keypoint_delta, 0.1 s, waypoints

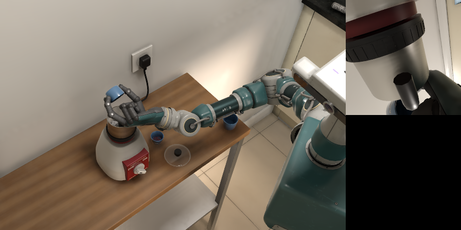R -100 910 785, -67 -58 47, -62 7 -78, 38, tips 16 19 124, 23 72 125, 7 72 125, -10 43 56, -22 42 51. Base. Camera 2074, 5 78 62, 100 -6 0

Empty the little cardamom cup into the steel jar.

R501499499486509493505506515t502521495i499490498m500491498r500500500l501500500 B500500500
